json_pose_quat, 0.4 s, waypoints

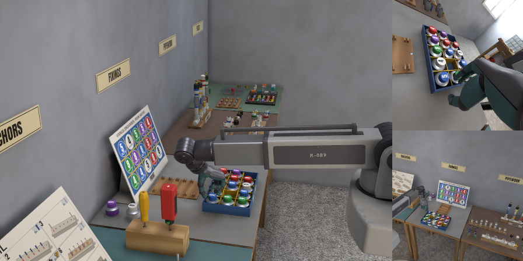R 598 -57 888, 0 0 -100, -66 -75 0, 36, tips 15 22 122, 24 73 123, 6 73 123, -9 32 78, -18 32 70. Base. Camera 259 1201 1639, 28 -89 -36, -96 -29 -1
{"arm": {"position": [0.598, -0.057, 0.888], "rotation": [0.000, 0.936, -0.352, 0.001], "gripper": 0.036, "thumb": [0.015, 0.022, 0.122], "index": [0.024, 0.073, 0.123], "middle": [0.006, 0.073, 0.123], "ring": [-0.009, 0.032, 0.078], "little": [-0.018, 0.032, 0.070]}, "base": [0.000, 0.000, 0.000]}

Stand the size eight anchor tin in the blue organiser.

{"arm": {"position": [0.662, -0.094, 0.890], "rotation": [0.001, 0.987, -0.159, -0.001], "gripper": 0.037, "ring": [-0.009, 0.031, 0.077], "little": [-0.018, 0.033, 0.070]}}
